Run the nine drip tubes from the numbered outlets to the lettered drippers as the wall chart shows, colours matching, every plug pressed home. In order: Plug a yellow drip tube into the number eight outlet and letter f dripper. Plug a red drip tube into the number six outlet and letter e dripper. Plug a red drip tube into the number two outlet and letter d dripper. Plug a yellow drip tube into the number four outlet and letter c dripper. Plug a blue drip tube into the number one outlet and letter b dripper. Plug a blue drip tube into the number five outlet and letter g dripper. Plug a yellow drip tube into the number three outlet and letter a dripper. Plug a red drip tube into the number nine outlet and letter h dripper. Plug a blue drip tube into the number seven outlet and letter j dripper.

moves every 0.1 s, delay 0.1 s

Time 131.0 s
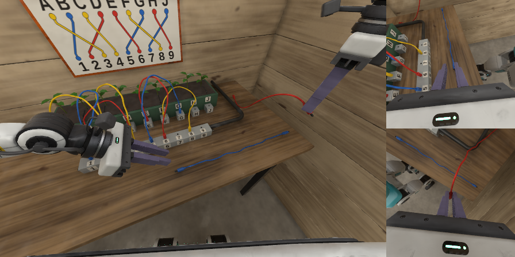C548 R580555322492600500570505572011e626509262 L480594303568571521530500405024e369535254

R481457492508487510500
R479458492507487510500
R477459492507486509500
R475460493506485509500
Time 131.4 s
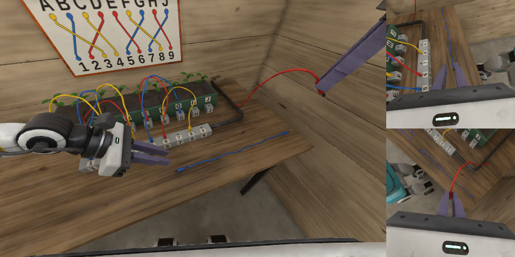C548 R572538318479597509555505583011e626506259 L480594303568571521530500405024e369535254

R474461494505485510500
R472463494505485510500e492488502
R471464494504485510500
R470464495503484510500
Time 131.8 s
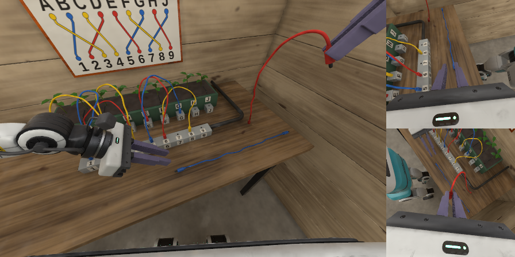C548 R560520315463592510534503594011e623501260 L480594303568571521530500405024e369535253

R470467496503484509500
R472470496503486508500
R475472495502487508500
R481478496502490507500
